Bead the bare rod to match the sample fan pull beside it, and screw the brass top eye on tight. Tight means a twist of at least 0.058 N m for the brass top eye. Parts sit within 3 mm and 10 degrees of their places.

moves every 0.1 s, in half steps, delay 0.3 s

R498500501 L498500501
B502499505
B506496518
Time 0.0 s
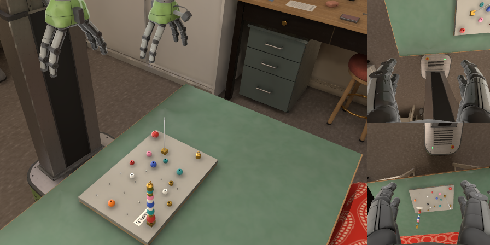C539 R438606439500600500563500577126t518426647i518574647m482574647r482426647e380571481 L490624491500600500437500423126t518574647i518426647m482426647r482574647e448582553

B512493535
B517490550
B521489561
B522488566
B522488566
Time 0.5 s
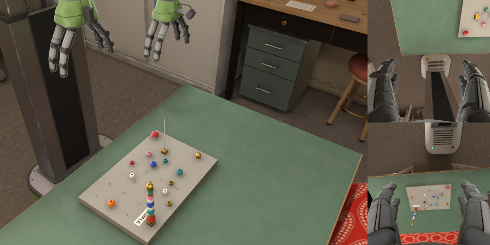C539 R448606439500600500556500583126t518426647i518574647m482574647r482426647e386571474 L494624496500600500444500417126t518574647i518426647m482426647r482574647e448582552

B520489559
B516491547
B511494532
R496496505 B505497515
hold
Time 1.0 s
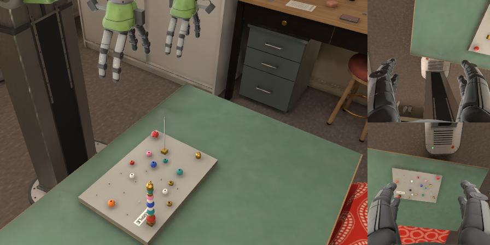C539 R473606439500600500536500593126t518426647i518574647m482574647r482426647e404571461 L506625505500600500464500407126t518574647i518426647m482426647r482574647e446582551

hold
hold
hold
hold
hold
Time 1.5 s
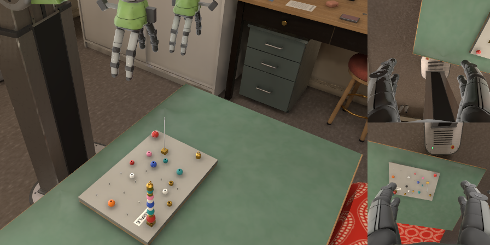C539 R475606441500600500534500594126t518426647i518574647m482574647r482426647e406571460 L506624507500600500467500406126t518574647i518426647m482426647r482574647e446582551

hold
L498498501
hold
hold
hold
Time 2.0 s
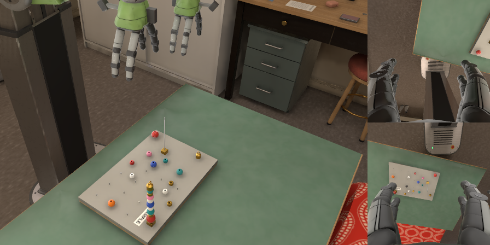C539 R475606440500600500534500594126t518426647i518574647m482574647r482426647e406571460 L506625507500600500466500406126t518574647i518426647m482426647r482574647e446582550

hold
hold
L498500501
hold
hold
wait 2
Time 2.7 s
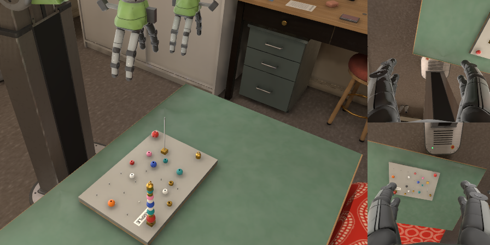C539 R475606440500600500534500594126t518426647i518574647m482574647r482426647e406571460 L506625507500600500467500406126t518574647i518426647m482426647r482574647e446582550

R501504502t500502500i500498500m500498500r500502500
R504508502500502500500t500508500i500492500m500492500r500508500
R504514502500504500500t500512500i500488500m500488500r500512500
R507518503500504500500t500511500i500489500m500489500r500511500
R509522504500506500500t500508499i500489499m500489499r500511499
R510524505500506500500t500506500i500489500m500489500r500511500
R510526505499506498500t500505500i500489500m500489500r500511500
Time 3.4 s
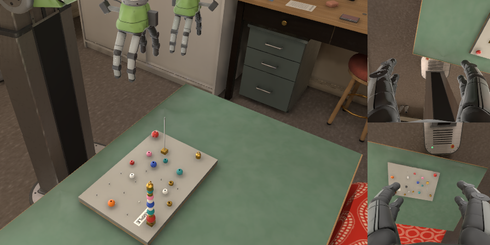C539 R477609441500600500536500593109t518438647i518562647m482562647r482438647e407573460 L506625507500600500467500406126t518574647i518426647m482426647r482574647e446582550

R509528504499506498500t500506500i500488500m500488500r500512500e502518499
R508528505t500507500i500489496m500489496r500511496e502510499
R508526505500504500500t500508500i500489492m500489492r500511492e502508499
R509526504500506500500t500509500i500488486m500488486r500512486
R509528504502506499500t500509497i500488487m500488487r500512487
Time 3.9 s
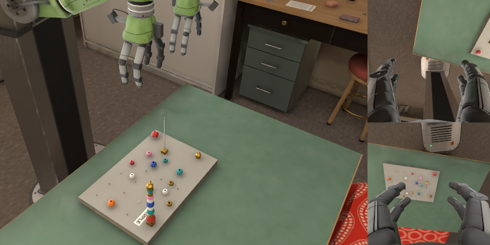C539 R480616442500600500540500592082t518447647i518545646m482545646r482455646e409578459 L506625507500600500466500406126t518574647i518426647m482426647r482574647e446582550

R508528505501504497500t500509493i500489491m500489491r500511491
R507528503499504498500t500509489i500490496m500490496r500510496
R507528503500504500500t500512487i500497499m500497499r500503499
R508526505500504500500t500511490i500495500m500495500r500505500
R506526506499504498500t500509495
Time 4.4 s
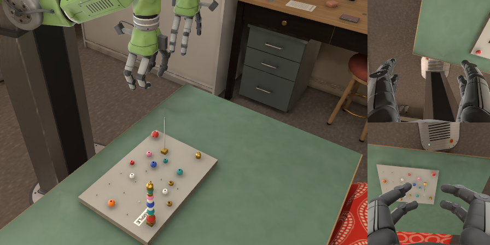C539 R482624443500600500545500589050t518462640i518528631m482528631r482472631e410583459 L506625507500600500466500406126t518574647i518426647m482426647r482574647e446582550

R507528503499504498500t500506498
R507528503500504500500t500505500
R507528503500504500500t500501500i500493498m500493498r500507498
R505528504501504497500t500502500i500500499m500500499r500500499
R504530502501504497500i500501500m500501500r500499500
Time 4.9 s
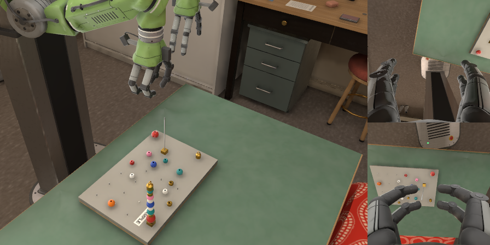C539 R485632443499600500548500588032t518475631i518523631m482523631r482477631e412588459 L506625507500600500466500406126t518574647i518426647m482426647r482574647e446582550

R504528502500504500500
R505530504500504500500
R507538503499504498500
R508548505499504498500
R509570504500506500500
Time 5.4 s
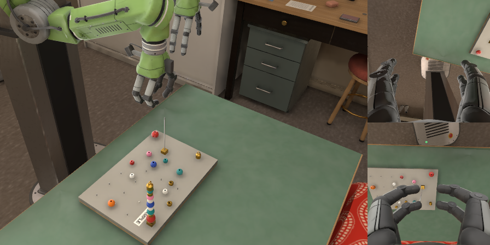C539 R486640444500600500551500586030t518477631i518523630m482523630r482477630e412592458 L506625507500600500466500406126t518574647i518426647m482426647r482574647e446582550

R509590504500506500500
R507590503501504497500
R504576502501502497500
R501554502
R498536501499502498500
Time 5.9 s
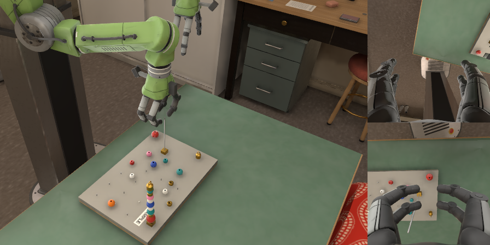C539 R489660445499600500555500583030t518477631i518523630m482523630r482477630e414597458 L506625507500600500466500406126t518574647i518426647m482426647r482574647e446582550

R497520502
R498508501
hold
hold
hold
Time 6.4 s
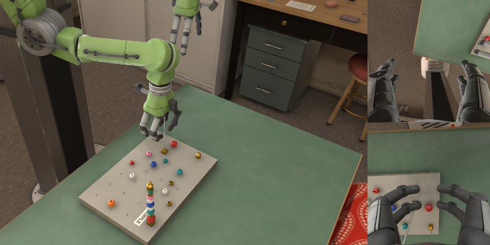C539 R490669445500600500556500583030t518477631i518523630m482523630r482477630e414599458 L506625507500600500466500406126t518574647i518426647m482426647r482574647e446582550

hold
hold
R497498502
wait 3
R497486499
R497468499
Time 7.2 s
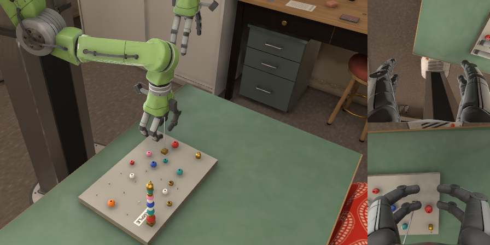C539 R489669445500600500556500583030t518477631i518523630m482523630r482477630e414599458 L506625507500600500466500406126t518574647i518426647m482426647r482574647e446582550

R498450501
R499434503
R502420503
R508416509500498500500
R531432523501490502500
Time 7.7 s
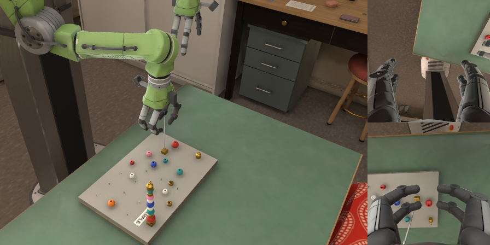C539 R489659445500600500556500583030t518477631i518523630m482523630r482477630e413597458 L506625507500600500466500406126t518574647i518426647m482426647r482574647e446582550

R553454536501482502500
R561480523501474502500
R556504503500470500500
R544530484500466500500
R533548473500466500500
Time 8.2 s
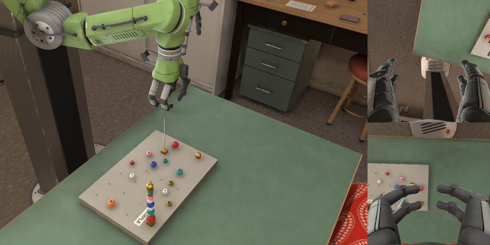C539 R499644450500600500546500589030t518477631i518523630m482523630r482477630e423594457 L506624507500600500467500406126t518574647i518426647m482426647r482574647e446582550

R518564461499472498500
R506570456501478497500
R494568459501484497500
R488558465499492498500
R487544475499496498500
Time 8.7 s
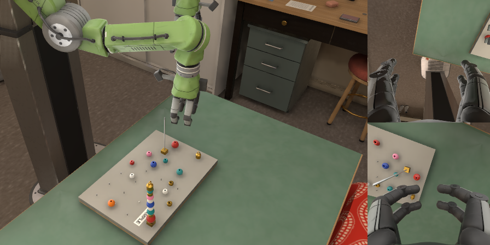C539 R507658443499600500520500598030t518477631i518523630m482523630r482477630e432595455 L506625507500600500466500406126t518574647i518426647m482426647r482574647e446582551

R488528484
R492514491
hold
R497500499
R498500501
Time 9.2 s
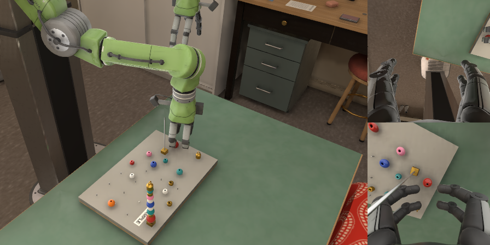C539 R505668437500600500515500599030t518477631i518523630m482523630r482477630e430597454 L506625507500600500466500406126t518574647i518426647m482426647r482574647e446582551

hold
hold
hold
R500510500
R502524499
R500530500
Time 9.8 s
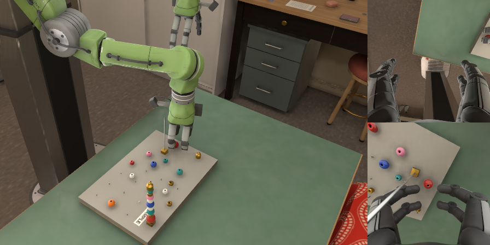C539 R505669437500600500515500599030t518477631i518523630m482523630r482477630e430597454 L506625507500600500466500406126t518574647i518426647m482426647r482574647e446582551

R498528501t500502500i500498500m500498500r500502500
R498518501t500502499i500497499m500497499r500503499
R497510499t500502500i500498500m500498500r500502500
Rt500502499i500498499m500498499r500502499
Rt500500501i500500501m500500501r500500501
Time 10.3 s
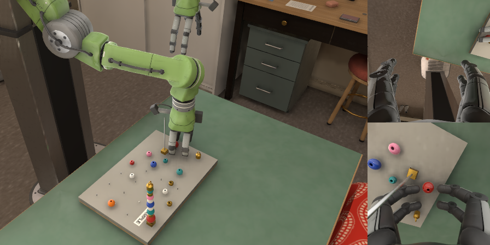C539 R505676436500600500515500599027t518478630i518522630m482522630r482478630e432598454 L506625507500600500466500406126t518574647i518426647m482426647r482574647e446582551

hold
Rt500504501i500496501m500496501r500504501
Rt500505500i500495500m500495500r500505500
Ri500495500m500495500r500505500
Rt500504500i500495500m500495500r500505500
Rt500499499i500498499m500498499r500502499
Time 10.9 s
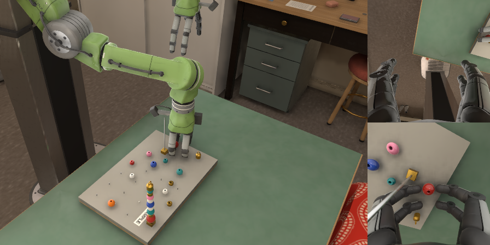C539 R505676436500600500515500599020t518482631i518518631m482518631r482482631e432598454 L506625507500600500466500406126t518574647i518426647m482426647r482574647e446582551

Rt500501498i500495497m500496498r500504498
hold
Rt500505498i500494497m500496498r500504498
hold
hold
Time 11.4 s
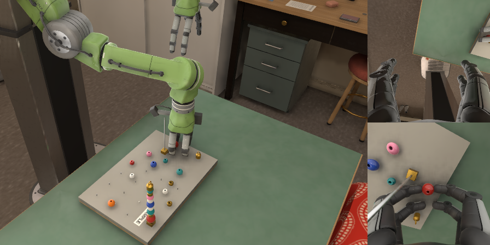C539 R505676436500600500515500599017t518483630i518515630m482513629r482487629e432598454 L506625507500600500466500406126t518574647i518426647m482426647r482574647e446582551

hold
R498492501i500494498
R498484501
R498468501
R498452501
R498434501
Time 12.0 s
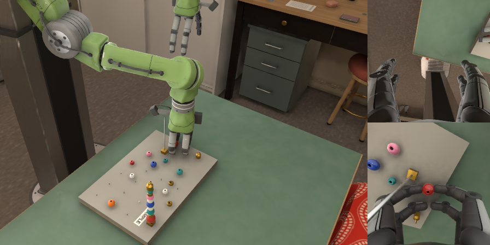C539 R505674436500600500516500599016t518484630i518516630m482510628r482490628e431598454 L506625507500600500466500406126t518574647i518426647m482426647r482574647e446582551

R497420499
R496410498
R492406495
R485406491
R480408487
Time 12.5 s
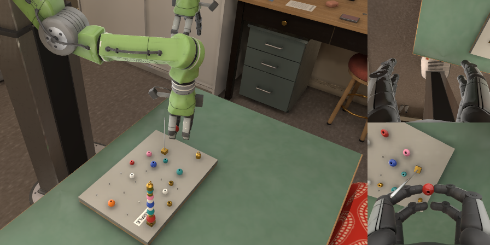C539 R505656436501600500515500599016t518484630i518516630m482510628r482490628e429595454 L506625507500600500466500406126t518574647i518426647m482426647r482574647e446582550

R476420484
R476438484
R479462485
R483484487
R489498493
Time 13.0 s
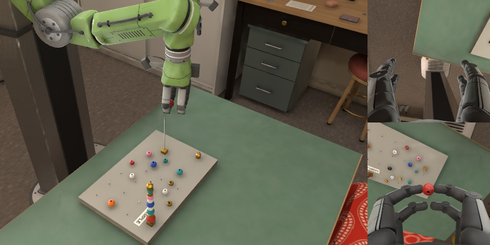C539 R500634433501600500516500599016t518484630i518516630m482510628r482490628e427589454 L506625507500600500467500406126t518574647i518426647m482426647r482574647e446582550

hold
hold
R498500501
hold
hold
hold
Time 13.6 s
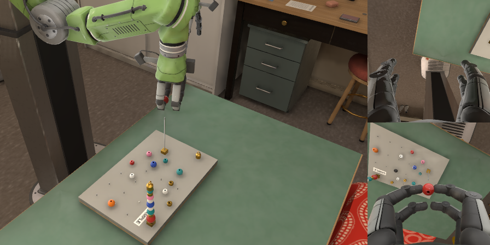C539 R498633431500600500515500599016t518484630i518516630m482510628r482490628e426588454 L506625507500600500467500406126t518574647i518426647m482426647r482574647e446582550

R497520499e496502500
R497542499
R498548501
R498540501
R498530501
R498524501500500500500
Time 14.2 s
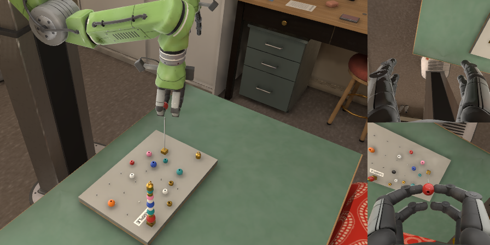C539 R498640431500600500516500599016t518484630i518516630m482510628r482490628e426590454 L506625507500600500467500406126t518574647i518426647m482426647r482574647e446582550

R498536501501500513500
R498552501504500528500
R500560500506500536500
R498560501507500534500
R498556501504500521500
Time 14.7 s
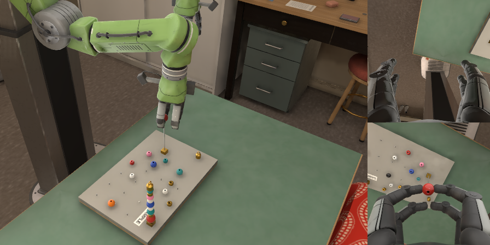C539 R497650431489599501515500599016t518484630i518516630m482510628r482490628e431591453 L506624507500600500467500406126t518574647i518426647m482426647r482574647e446582550

R497554502
R495554503
R496550500t500502499i500495498
R498536501t500501500i500498500
R500520500t500499500i500501500m500501500r500499500
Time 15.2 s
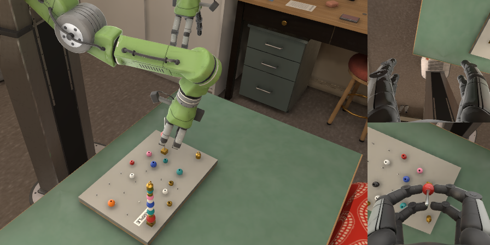C539 R497666431472596505515500599016t518484630i518516630m482510628r482490628e441592450 L506625507500600500466500406126t518574647i518426647m482426647r482574647e446582551

R500510500t500499500m500502500r500498500
Rt500498499i500502499m500503500r500497500
R498500501t500498499i500502499m500503500r500497500
Rt500494500i500506500m500508501r500492501
Rt500496500i500505500m500508501r500492501
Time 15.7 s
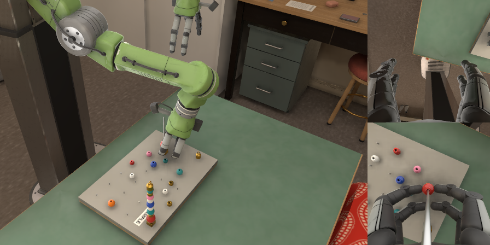C539 R497672431472596504516500599019t518482631i518517631m482512628r482488628e442593450 L506625507500600500466500406126t518574647i518426647m482426647r482574647e446582551

Rm500507502r500493502
Ri500501500
R500496500t500504500i500497500m500499501r500501501
R498484501t500505500i500498500m500499500r500501500
R502468499499502498500t500507499i500495498m500495498r500505498
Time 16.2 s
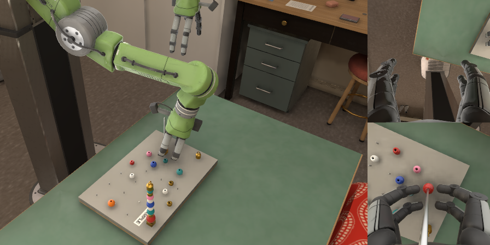C539 R497672431473596504516500599029t518477630i518522630m482520630r482480630e442593450 L506625507500600500466500406126t518574647i518426647m482426647r482574647e446582551

R519458493500508496500t500500501i500499500m500500501r500500501
R539454480497520492500t500501499i500497499m500497499r500503499
R538462451494542483500t500498500i500500501m500501501r500499501
R526478420489562471500t500499500
R504496404483572468500t500499501m500501501r500499501
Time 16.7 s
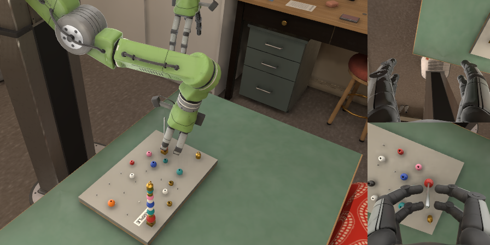C539 R501664429476597505523500597021t518482630i518519630m482518630r482482630e443591449 L506624507500600500467500406126t518574647i518426647m482426647r482574647e446582551

R488508401479572470500
R479518414480564475500
R481522432481552481500
R485522453484536489500
R490520473489522493500
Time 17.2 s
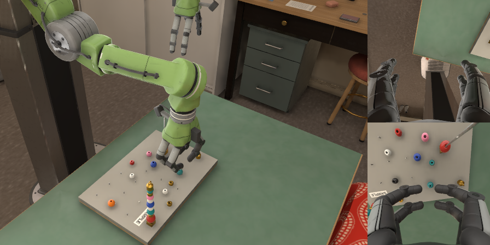C539 R503663405503600497574500567022t518481631i518519630m482518630r482482630e435596445 L506624507500600500467500406126t518574647i518426647m482426647r482574647e446582551

R494514487493510497500
R496506498
R498500501
hold
hold
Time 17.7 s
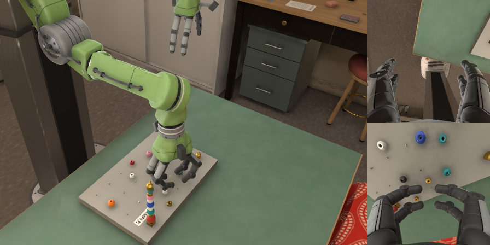C539 R502668397507599488586500552022t518481631i518519630m482518630r482482630e432598446 L506625507500600500467500406126t518574647i518426647m482426647r482574647e446582551

R498500501
hold
hold
R500510500
R501522502
R499528503
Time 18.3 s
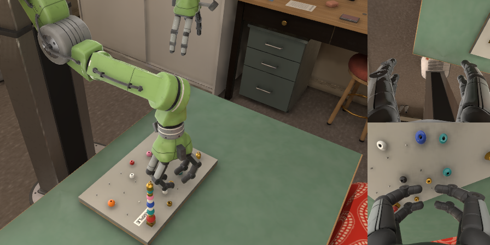C539 R501668398507599488586500552022t518481631i518519630m482518630r482482630e432598446 L506625507500600500466500406126t518574647i518426647m482426647r482574647e446582551

R499526503t500502500i500498500m500498500r500502500
R498518501t500502499i500497499m500497499r500503499
R498508501t500502500i500498500m500498500r500502500
Rt500501499i500498499m500498499r500502499
Rt500503499i500496498m500496498r500504498
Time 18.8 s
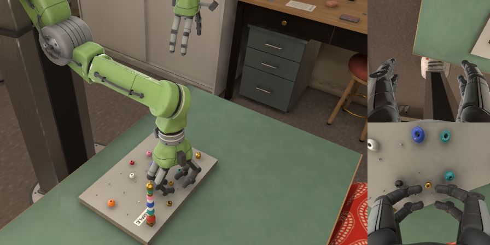C539 R502674398507599488586500552020t518482631i518518630m482518630r482482630e433598445 L506625507500600500466500406126t518574647i518426647m482426647r482574647e446582551

Rt500499500i500499500m500499500r500501500
Rt500502499i500497499m500496499r500504499
Rt500503501i500498502m500497502r500503502
Rt500504501i500497501
Rt500504501i500497501m500496501r500503501
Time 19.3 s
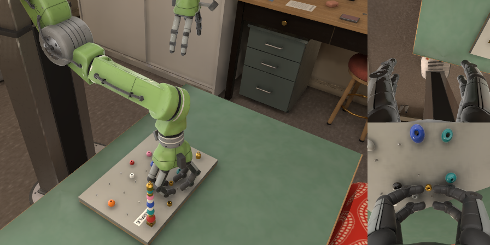C539 R502675398507599488586500552015t518484630i518514629m482514629r482486629e433598445 L506625507500600500466500406126t518574647i518426647m482426647r482574647e446582551

Rt500504500i500496500m500495500r500505500
Rt500499500i500500501m500495500r500505500
Ri500501500m500495500r500505500
Rt500501499i500498499m500499499r500501499
R500500500t500504498i500495497m500497497r500503497
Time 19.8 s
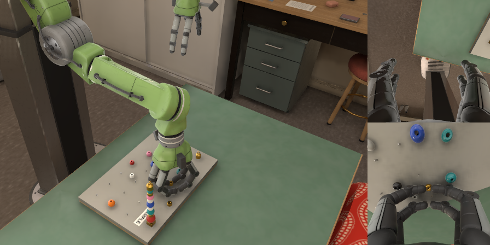C539 R502675398507599488586500552008t518488631i518512631m482508631r482492631e433598445 L506625507500600500466500406126t518574647i518426647m482426647r482574647e446582551

Rt500505498i500493497m500496496r500504496
Rr500504498
Rm500496498
hold
hold
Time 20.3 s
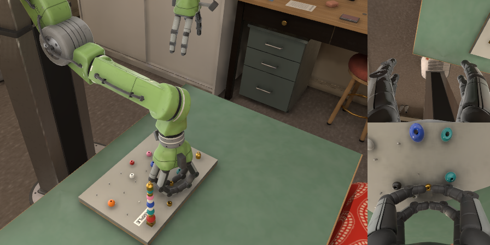C539 R502675398507599488586500552007t518489630i518511630m482506629r482494629e433598445 L506625507500600500466500406126t518574647i518426647m482426647r482574647e446582551

R498494501
R498484501
R499466506
R497448511
R494432525
R492422540
